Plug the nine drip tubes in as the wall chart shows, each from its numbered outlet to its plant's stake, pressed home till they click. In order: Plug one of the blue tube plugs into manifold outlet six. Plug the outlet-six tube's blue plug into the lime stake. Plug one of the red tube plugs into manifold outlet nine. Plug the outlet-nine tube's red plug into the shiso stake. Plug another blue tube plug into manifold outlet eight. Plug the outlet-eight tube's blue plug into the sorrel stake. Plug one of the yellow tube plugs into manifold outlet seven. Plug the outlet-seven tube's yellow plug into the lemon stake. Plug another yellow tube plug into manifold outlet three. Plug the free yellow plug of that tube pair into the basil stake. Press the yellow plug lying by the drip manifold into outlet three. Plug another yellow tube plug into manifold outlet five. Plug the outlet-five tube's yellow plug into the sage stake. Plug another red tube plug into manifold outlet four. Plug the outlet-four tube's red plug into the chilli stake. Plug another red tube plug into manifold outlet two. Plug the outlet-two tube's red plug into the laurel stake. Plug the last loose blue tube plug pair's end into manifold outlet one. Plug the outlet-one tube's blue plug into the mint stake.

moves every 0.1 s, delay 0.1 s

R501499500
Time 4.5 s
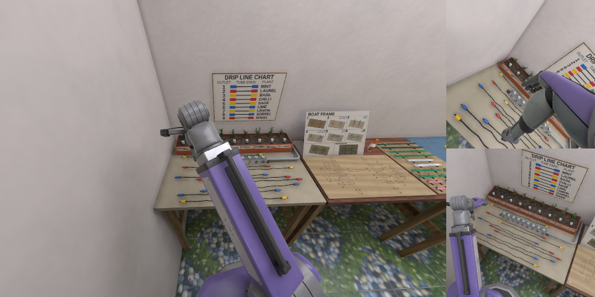C540 R472595370500600500477500597093t515490622i521603619m504605623r487605619l472601598e494561328

Rm500499500
Ri498500500m500485501r500493502l500498501
Ri496500500m500461494r500464501l501481507
Ri495500500m501443477r501442485l504457503
Rm502450466r503440464l509440482
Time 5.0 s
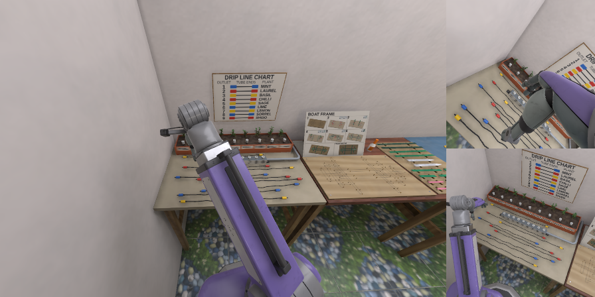C540 R472595370500600500477500597085t515490622i518603619m504577621r487582623l472590604e494560328

Rm502471471r504463462l509453467
Rr503485473l507475471
Rm501497494r501498490l502495487
Rr500499495l501499498
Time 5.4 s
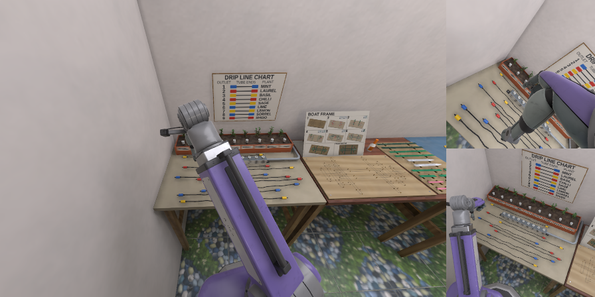C540 R472595370500600500477500597065t515490622i516603619m506537588r491533581l481533574e494560328

R501498500r500499497l501499497
R501494500e501494500
R501488500r500499498e500488500
R502481500e501482500
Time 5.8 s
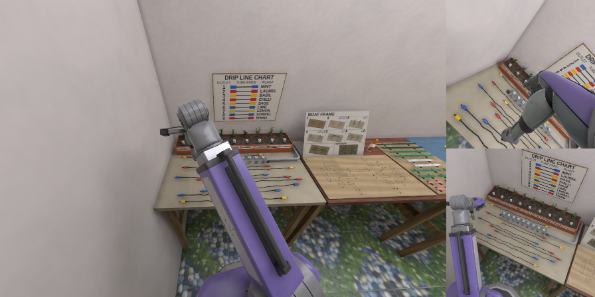C540 R472594370500600500477500597065t515490622i516603619m507536587r491532579l481532571e494560328

R502476500e500478501
R502474500e500475500
R501474500e500474500
R501475500e499475499
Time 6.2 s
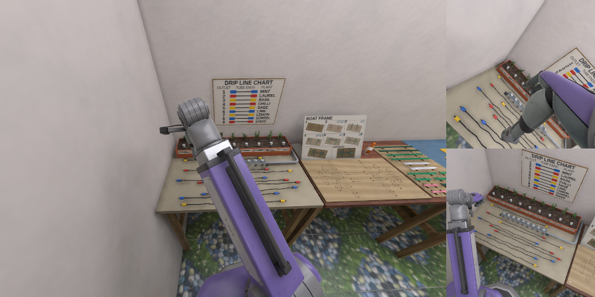C540 R472595365500600500478500598065t515490622i516603619m507536587r491531579l481532571e493562323

R501474500e499475500
R501475500e500476500
R501481500e500481500
R501482500e500482500
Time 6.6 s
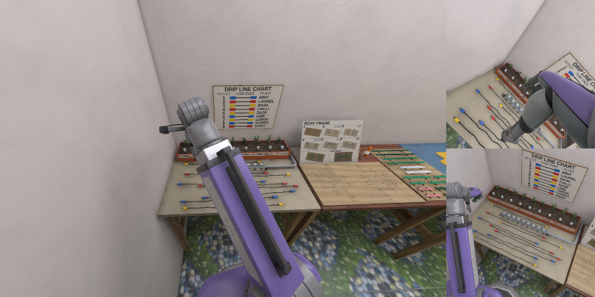C541 R471597364500600500478500598065t515490622i516603619m507536587r491531579l481532571e492564322

R501478500e500478499
R502479499e500479500
R502478499e500479499
R501478500e500478500
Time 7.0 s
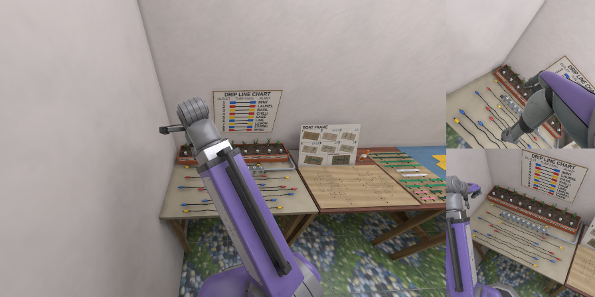C539 R471592366500600500477500597065t515490622i516603619m507536587r491531579l481532571e493559324

R501475500e499476500
R501476500e500476500
R502474500e500475500
R501474500e500475501
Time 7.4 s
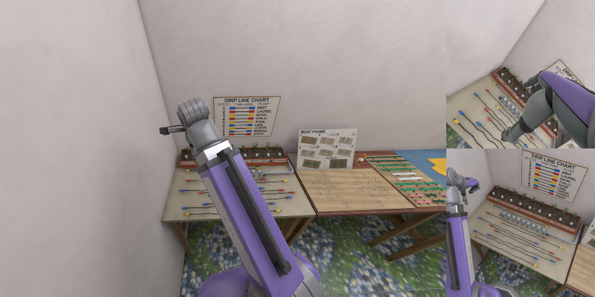C541 R472595361500600500478500597065t515490622i516603619m507536587r491531579l481532571e493562319

R501474500e501474500
R501477500e500477500
R502482500e501482500
R502488500e501488500
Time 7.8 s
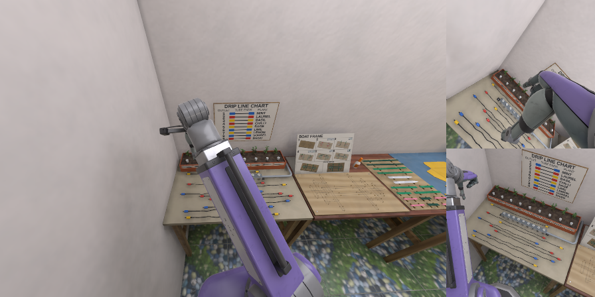C540 R471595363500600500477500597065t515490622i516603619m507536587r491531579l481532571e492562321

hold
hold
hold
R501498500
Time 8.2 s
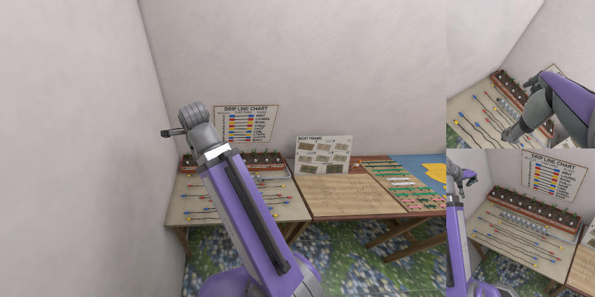C540 R473596366500600500477500597065t515490622i516603619m507536587r491531579l481532571e495561323

hold
hold
B499497500
B496488500
B492476500
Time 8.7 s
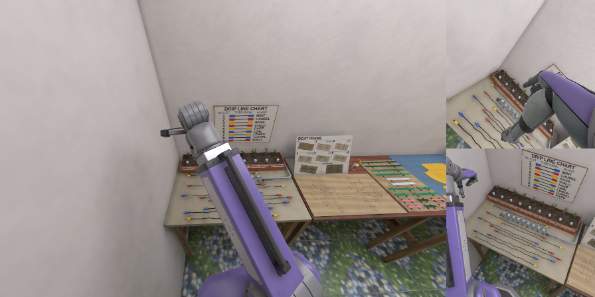C540 R473596366500600500477500597065t515490622i516603619m507536587r491531579l481532571e495561323

B488464499
B485454499
B482447499
B480441500
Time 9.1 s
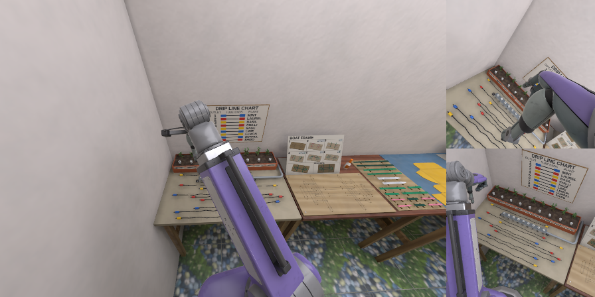C541 R475596367500600500477500597065t515490622i516603619m507536587r491531579l481532571e494561325

B479437499
B479436499
B480439499
B481442500
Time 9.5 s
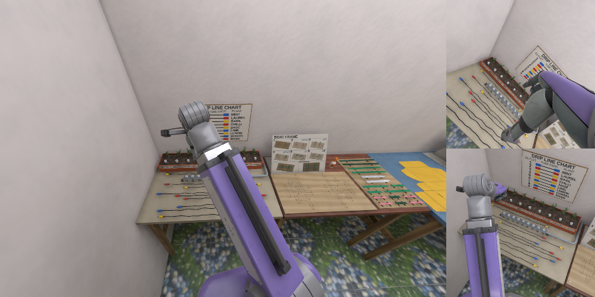C540 R476593364500600500478500598065t515490622i516603619m507536587r491531579l481532571e493559322

B483450500
B486459499
B490470499
B494482500
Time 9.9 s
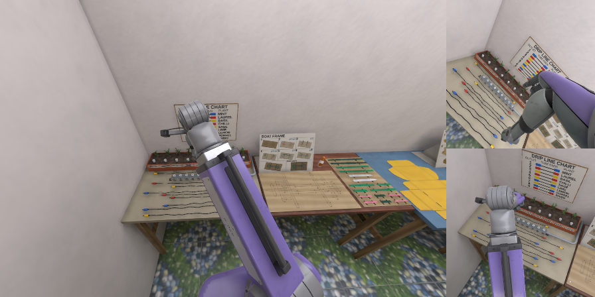C541 R475596366500600500477500597065t515490622i516603619m507536587r491531579l481532571e496562324

hold
hold
hold
hold
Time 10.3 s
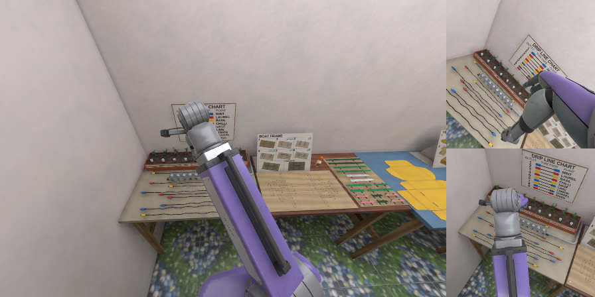C540 R473595363500600500475500597065t515490622i516603619m507536587r491531579l481532571e496561321

hold
R496505504t500503500i500498501
R489512508t500507500i499495502
R480521513500500501500t500509500i499492502
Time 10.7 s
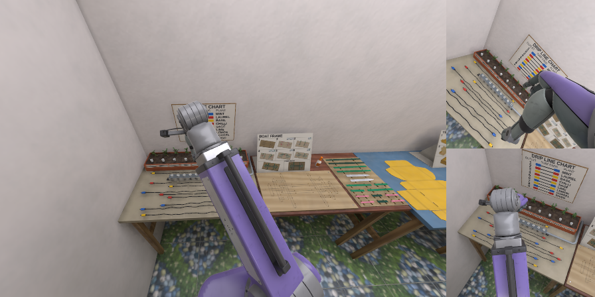C540 R466599367500600500477500597063t515492622i516602619m507536587r491531579l481532571e488564324

R475526515499501503500t500510500i499490502
R473531516499501504500t500509498i500490499
R473533516499501504500t500511491i500491495
R476532513499501504500t500511487i500491489
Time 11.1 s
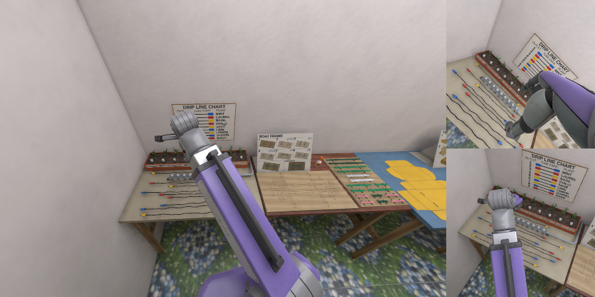C540 R460609370497600498476501597041t515506619i515588619m507536587r491531578l481532571e486571328

R480527509499501504500t501509488i501491486
R489516505500501503500t501509491i502491489
R496506502t501509494i502491494
Rt501510496i501490498
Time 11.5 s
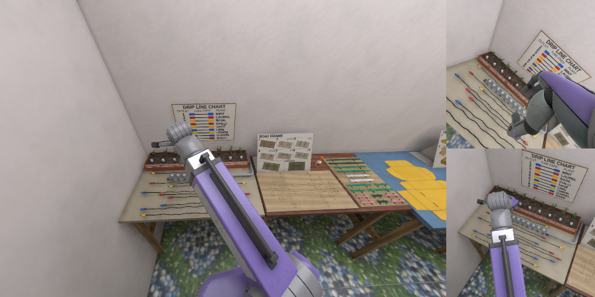C540 R454616372493600497477501597025t516517607i516578606m507536587r491531578l481532571e483577330

Rt500504498i500495500
Rt501504499i501495500
Rt500504500
Rt500505499i501494498m500499498r500500498l501500499
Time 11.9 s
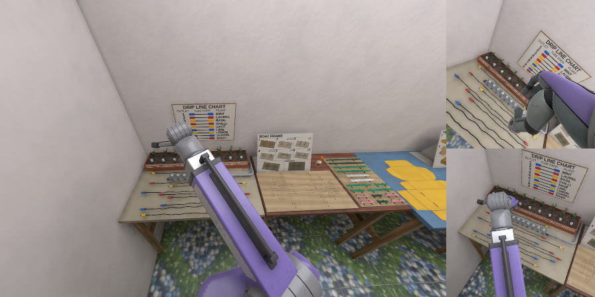C540 R454616372493600498477501597012t517525604i518569605m507536587r491531578l481532571e483577330

R503498500t500499500i500499500m499500500r500500499l501500500
Rt501500500
Rt501505499i501494498m500500499r500499498l501500499
Rt500500501i500501500m501500500r500499500l501500500
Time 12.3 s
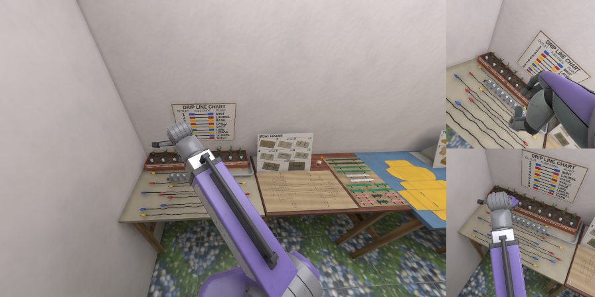C540 R455616372493600498477501597010t518527604i518567605m506536587r491531578l482532571e483577330

Rt500500501r500500501
Rt500498501m500500501r500500501
R497506501i499501501
R489519503499501502500
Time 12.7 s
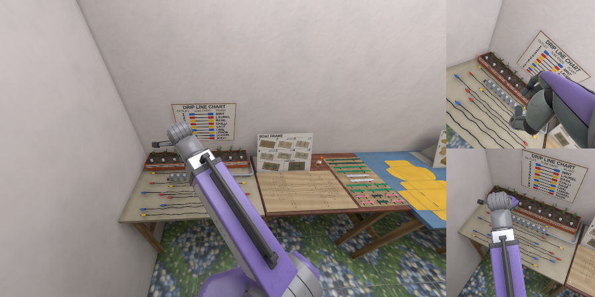C540 R455616373493600498477501597009t518528604i518568605m507536587r491531578l482532570e483577330

R480533505499501504500
R475543505499502505500
R473547504499502506500
R474549502498502506500
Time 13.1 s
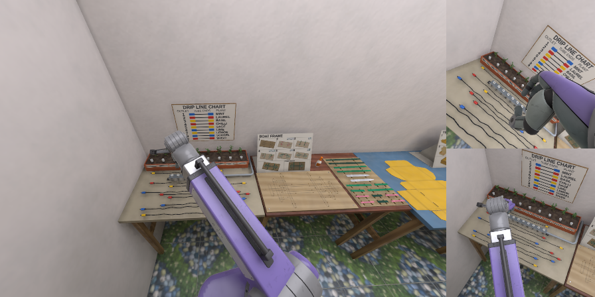C540 R445632374488599496480501598009t518528604i517568605m506536587r491531578l482532570e477590332

R476551500498502506500
R478552497499502506500
R479553494499502507500
R481553493499502507500
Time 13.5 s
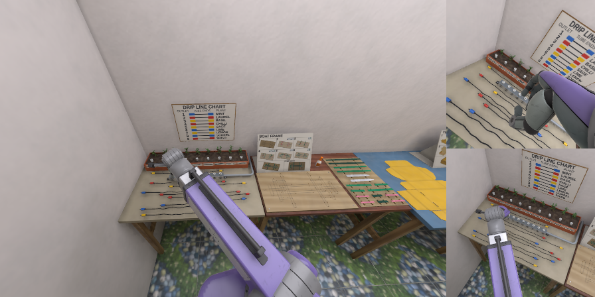C540 R436649374481598494482502598009t518528604i517568605m506536587r491531578l482532570e473602332

R483554492498502507500
R484554491498502506500
R484554491498502506500
R483555493498502506500
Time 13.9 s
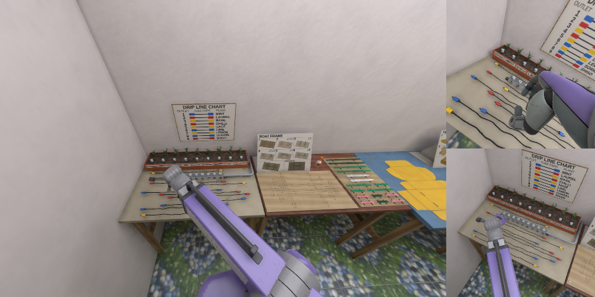C540 R429670371473596492484504599009t518528604i517568605m506536587r491531579l482532570e469620330

R481554495498502507500
R480552498499502507500
R478552500499502506500
R478550501499502506500
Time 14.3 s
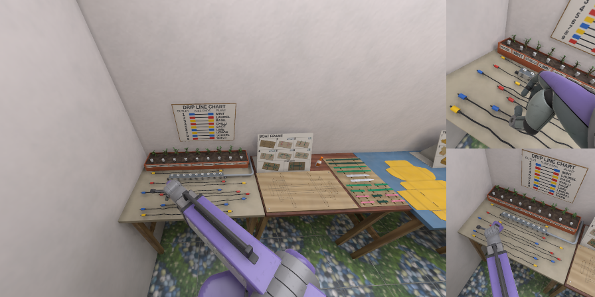C540 R421691369465593491486505599009t518528604i517568605m506536587r491531579l482532570e465638330

R480545501498502505500
R484537501499502504500
R488529502
R492522501500500501500
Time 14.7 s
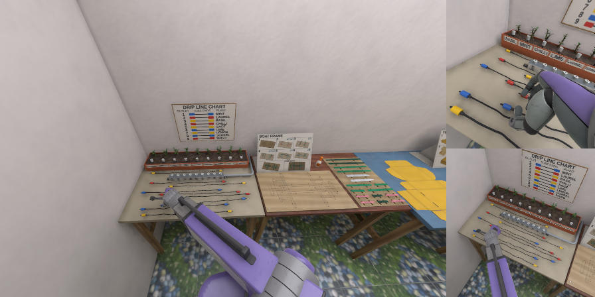C540 R413708369459591490489506599009t518528604i517568605m506536587r491531579l482532570e459654331

R495515500
hold
hold
hold
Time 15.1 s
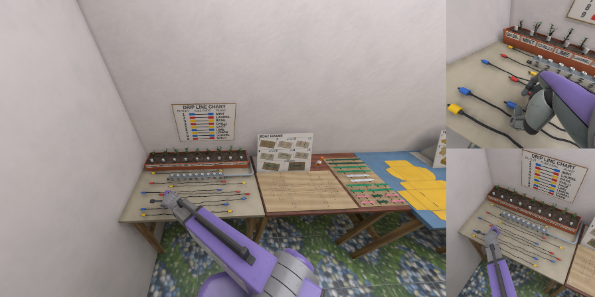C540 R411713369459591490488506599009t518528604i517568605m506536587r491531579l482532570e457660332

R496507501
R492515502
R491519501
R494517500
R496514500
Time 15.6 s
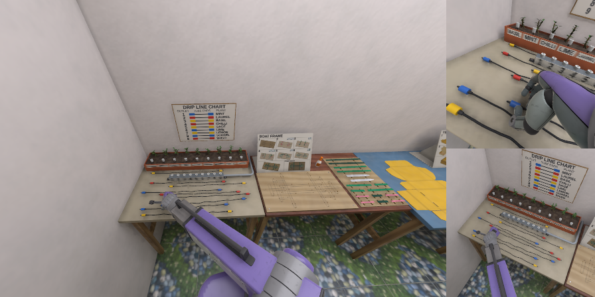C540 R409718370459591490488506599009t518528604i517568605m506536587r491531579l482532570e454664333

R498512500
R499507500
hold
Rt500504500i500497501
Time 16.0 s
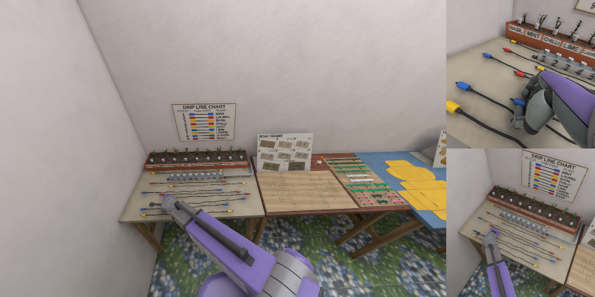C540 R407722370459591490488505599009t518528604i518567604m506536587r491531579l482532570e452668333

Rt500505500
Ri501496501
R501502499t500503499i501496500
Rt499503499i500496500
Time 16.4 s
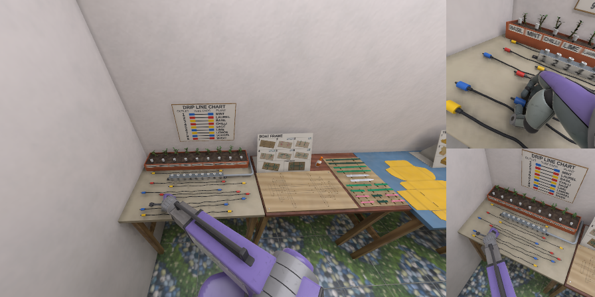C540 R407723370459591490488505599004t518531604i518564604m506536587r491531579l482532570e452668333

Ri500496500
Rt499503500i500496500
Rt500502500i500501501
Rt500509496i501492496m500500498r500500497l501500499
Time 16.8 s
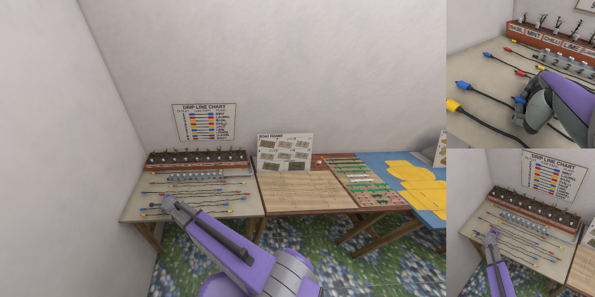C540 R401726374459591491491506599000t518533604i519559603m506536587r491531579l482532570e446670336

Rt501518490i503485490m500498496r500499496l501499497
Rt502523485i505479484m500498496r500499496l502499496
Rt503523485m500498496r500499496l502499496
Rm500498496r500499496l502500496
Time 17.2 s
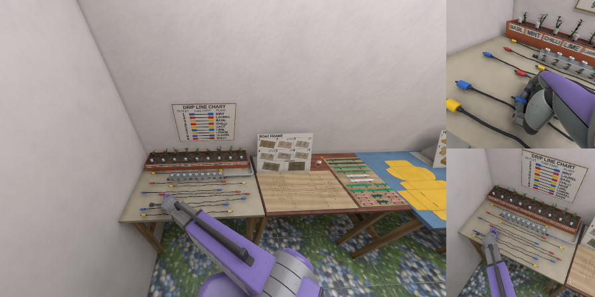C540 R401726374459591491491506599000t518535604i519557603m506535584r492530575l482531568e446671336

Rt502524484m500498496r500499496l501499496
Rm500499496r500499496l501499496
Ri505480484m500499496r500499496l501500496
Rm500499496r500499496
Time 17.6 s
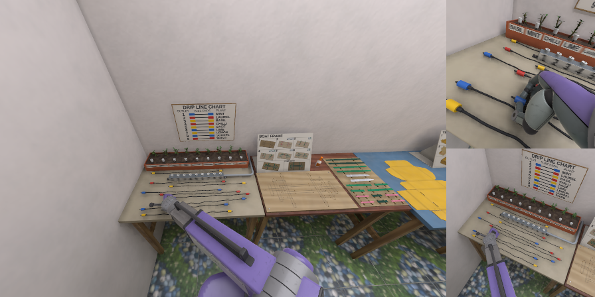C540 R401725374459591491491506599000t518536604i519557603m507532579r492529571l484530562e446670336

Rm500499496r500499496
R501498501m500499496r500499496l500500498
R501494501
R502489502t503524482m500500497r500500497l500501499
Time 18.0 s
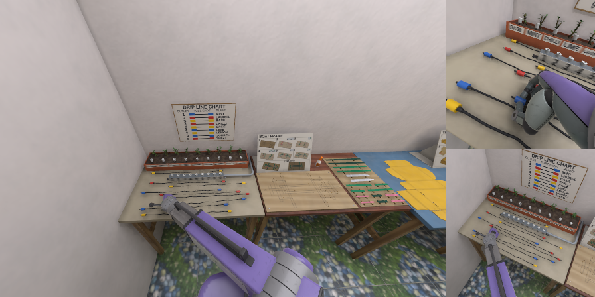C540 R401725374459591491491506599000t518536605i519557603m507531573r492528567l484530558e446670337

R503486502t503520485i504483487r500500497l500501499
R504482503500500497500t502516489i503486491m500500497r500500496l500501498
R505478505500500493500t501512492i502490494m500501497
R508473509501500488500m500501498r500501498
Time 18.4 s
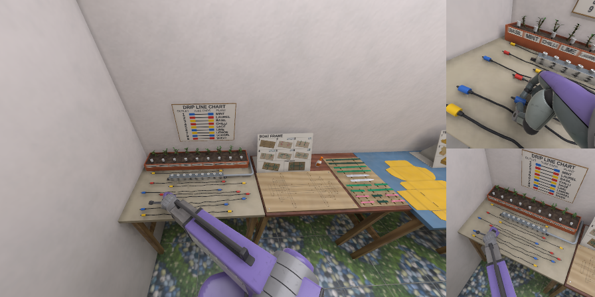C540 R408718370460591490488506599000t517536605i519557603m507531571r492528564l483531556e453663333

R513471512502500484500i502489493m500501500l501500501
R517471516502499481500t502513491i501488492
R520473520502499480500t503516489i502486490
R523476523502500479500t503518488i503484489l500500502
